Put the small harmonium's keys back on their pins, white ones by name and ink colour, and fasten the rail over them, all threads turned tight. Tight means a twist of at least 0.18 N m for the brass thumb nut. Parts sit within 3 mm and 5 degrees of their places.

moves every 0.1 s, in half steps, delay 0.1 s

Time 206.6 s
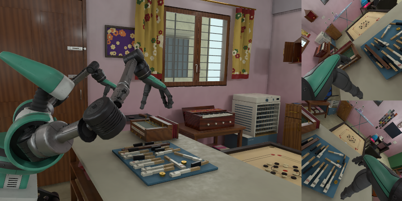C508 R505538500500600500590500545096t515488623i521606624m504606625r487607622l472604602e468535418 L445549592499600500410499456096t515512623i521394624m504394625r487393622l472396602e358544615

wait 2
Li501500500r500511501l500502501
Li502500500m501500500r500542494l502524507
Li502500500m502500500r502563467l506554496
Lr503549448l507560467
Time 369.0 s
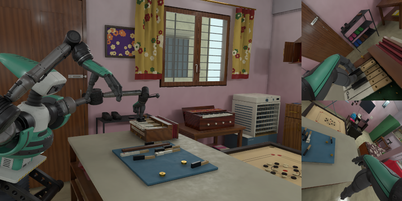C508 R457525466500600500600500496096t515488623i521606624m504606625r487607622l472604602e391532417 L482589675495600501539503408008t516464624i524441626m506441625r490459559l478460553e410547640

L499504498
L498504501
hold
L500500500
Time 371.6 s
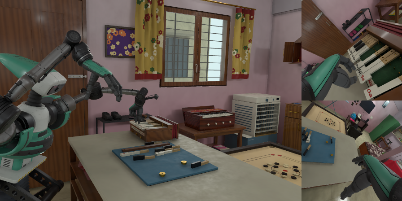C508 R457525466500600500600500496096t515488623i521606624m504606625r487607622l472604602e391532417 L480587632498600501540502408018t515470625i524437626m507436625r490459564l478460558e411536634

L494524370498496501500e540494448
L494524370497496499500e542496443
L493526368e538486431
L493526368497498499500e539484420
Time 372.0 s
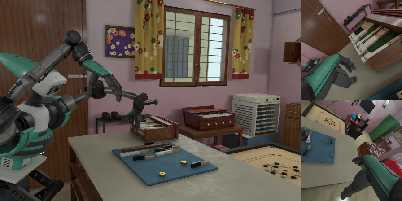C508 R457525466500600500600500496096t515488623i521606624m504606625r487607622l472604602e392533417 L478592605499600501542502409018t515470625i524437626m507436625r490460566l479461559e418534624

L492524371497496499500e535482410
L493526373497496499500e532494412
L495524376499496498500e529504411
L495522390e521502413
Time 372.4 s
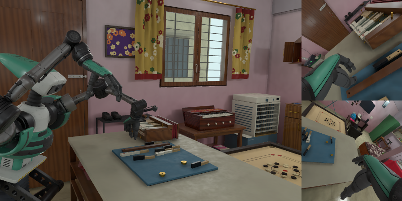C508 R457525466500600500600500496096t515488623i521606624m504606625r487607622l472604602e391532417 L477597578499600500545501410018t515470625i524437626m507436625r490460566l479461559e426530606

L494516408497498499500e514500423
L495510434e508504447
L497510457e508510465
L499504478
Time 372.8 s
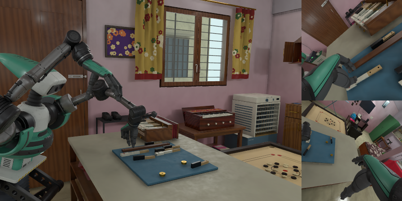C508 R457525466500600500600500496096t515488623i521606624m504606625r487607622l472604602e391532417 L476601558500600500546500411018t515470625i524437626m507436625r490460566l479461559e429531590

hold
hold
L500500500
hold
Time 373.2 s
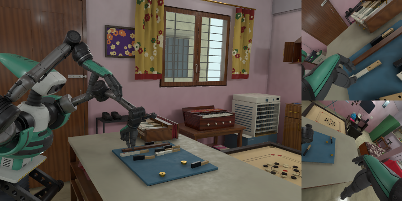C508 R457525466500600500600500496096t515488623i521606624m504606625r487607622l472604602e391532417 L476601555500600500546500411018t515470625i524437626m507436625r490460566l479461559e430532588

hold
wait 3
L499498503
hold
hold
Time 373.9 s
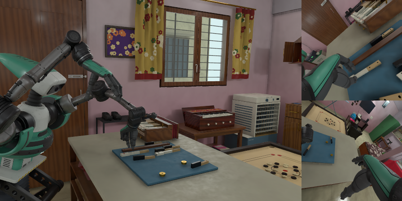C508 R457525466500600500600500496096t515488623i521606624m504606625r487607622l472604602e391532417 L476601555500600500546500411018t515470625i524437626m507436625r490460566l479461559e430532588

hold
L503514501
L504530503
L504538503
L501532502t500496500i500504500m500503500
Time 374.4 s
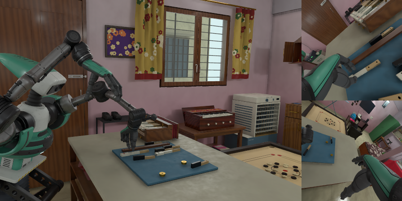C508 R457525466500600500600500496096t515488623i521606624m504606625r487607622l472604602e391532417 L476604555500600500546500411018t515470625i524437626m507436625r490460566l479461559e430534588

L501518502t500494500i500506500m500505500
Lt500494500i500506500m500505500
Lt500498500i499502500m500505500
Lt501496498i499503499m500501499
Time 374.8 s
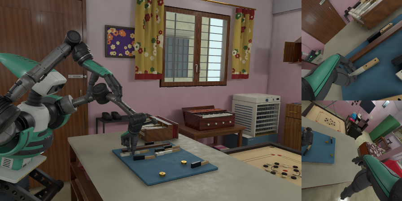C508 R457525466500600500600500496096t515488623i521606624m504606625r487607622l472604602e391532417 L477609556500600500546500411010t515466625i524441626m507440626r490460566l479461559e431536588

Lt501492497i499504498m499502498r500500497l500500498
L500498500
L501482506502504499500m500503499r500500497l501500497
L503466516500508500500r500500497
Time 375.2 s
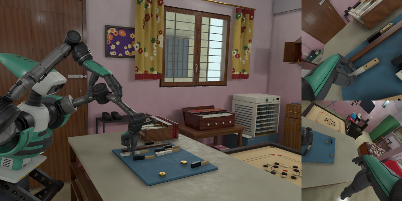C508 R457525466500600500600500496096t515488623i521606624m504606625r487607622l472604602e391532417 L477609556500600500546500411009t515465624i524441625m506440625r490460564l479461558e431536588

L508454540500520500500l500500498
L515450566501530502500e477462546
L523446586501534502500r499499498l500499498
L526446598500534504500
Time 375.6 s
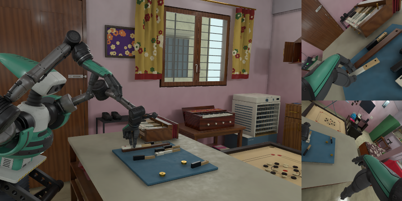C508 R457525466500600500600500496096t515488623i521606624m504606625r487607622l472604602e391532417 L479599566499600500531500405009t515465624i524441625m507440625r491460561l479461555e427528598

L528448606500528504500
L528450611501522502500e468482564
L528454611501514502500e469484552
L528458611501504502500
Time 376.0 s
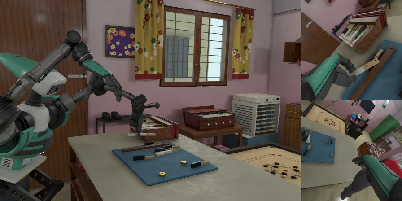C508 R457525466500600500600500496096t515488623i521606624m504606625r487607622l472604602e391532417 L485590585497600499513500401009t515465624i524441625m507440625r490459560l479460554e422525609

L529462613502494504500
L530468614502486504500
L531478613501476502500e507516506
L530490610501468502500e518524491
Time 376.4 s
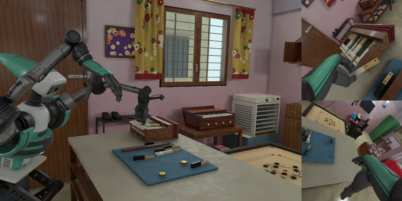C508 R457525466500600500600500496096t515488623i521606624m504606625r487607622l472604602e391532417 L491582609495600499515500401009t515465624i524441625m507440625r490459560l479460554e418526616

L526508592501468502500e527538487
L520526570500472500500e532548492
L512534543500480500500e522542496
L506532522502488499500
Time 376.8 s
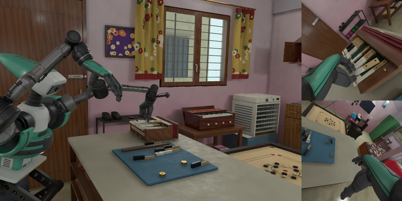C508 R457525466500600500600500496096t515488623i521606624m504606625r487607622l472604602e391532417 L496583629493600497536500407009t515465624i524441625m507440625r490459560l479460554e423533614

L503520505502496499500
hold
hold
hold
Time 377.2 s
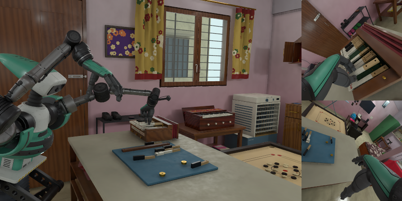C508 R457525466500600500600500496096t515488623i521606624m504606625r487607622l472604602e392532417 L497587632493600498541500409009t515465624i524441625m507440625r490459560l479460554e425537614

hold
hold
hold
L503502501502498499500
L506504504503496501500
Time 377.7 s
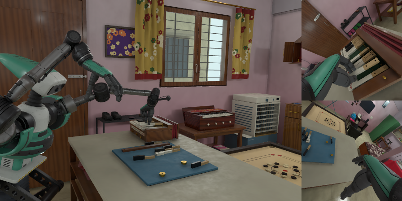C508 R457525466500600500600500496096t515488623i521606624m504606625r487607622l472604602e392532417 L497587632494600498541501409009t515465624i524441625m507440625r490459560l479460554e425537614

L507506506503496501500
L506506504503496501500
L504506503
L500504500
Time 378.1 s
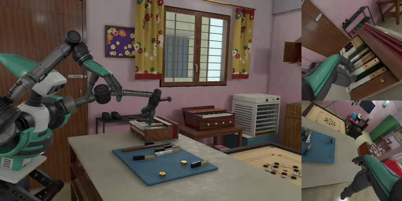C508 R457525466500600500600500496096t515488623i521606624m504606625r487607622l472604602e392532417 L498589633493600500544503410009t515465624i524441625m507440625r490459560l479460554e428540611

L500502500
L498504501
L499506503
L499506503
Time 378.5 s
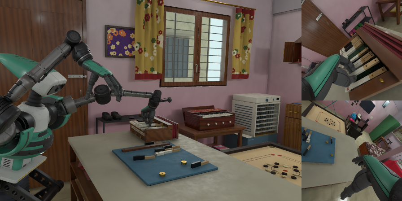C508 R457525466500600500600500496096t515488623i521606624m504606625r487607622l472604602e392532417 L498590633493600500544503410009t515465624i524441625m507440625r490459560l479460554e427540612

L500506500
L499506498
L499506498
L500506500m499504498r500499499
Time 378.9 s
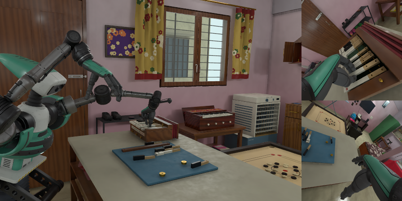C508 R457525466500600500600500496096t515488623i521606624m504606625r487607622l472604602e392532417 L498591633493600500544503410009t515465624i524441625m507440625r490459560l479460554e427540612

L500506500
hold
hold
hold
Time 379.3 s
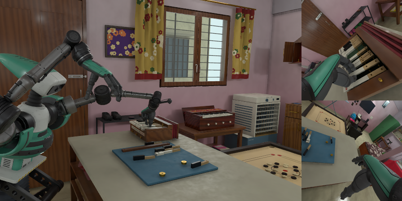C508 R457525466500600500600500496096t515488623i521606624m504606625r487607622l472604602e392532417 L498592633493600500544503410009t515466624i524442625m506441625r490458559l479460554e428541612

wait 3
L496506502497500493500
L496508502494498487500t500495499i500502500m500502500
L495508503493496486500t500498500i500501500m500501500
L496508502494498487500t500500499i500499500m500499500
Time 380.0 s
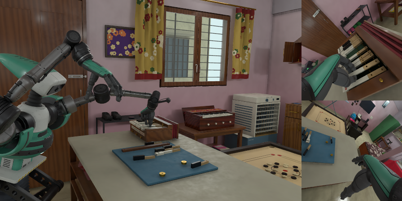C508 R457525466500600500600500496096t515488623i521606624m504606625r487607622l472604602e392532417 L498592633499600497545498411010t514467625i524442625m506441625r490458559l479460554e426539615

L498504501496498491500t500501500i500498500m500499500
Lt500501500i500497500m500497501
L500504500500500500500t500502500i500497500m500496501
Lt500503500i500496500m500495501
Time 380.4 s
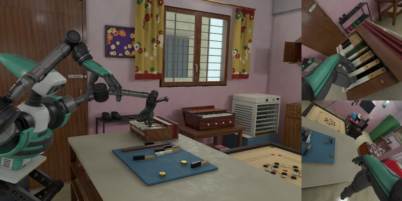C508 R457525466500600500600500496096t515488623i521606624m504606625r487607622l472604602e392532417 L498593633504600495546494411013t514469625i524440625m506441624r490458559l479460554e423538619

L499502503t500502500i500496500m500494501
L497502504i500496500m500494501
L498502505i500496500m500494501
L498502505
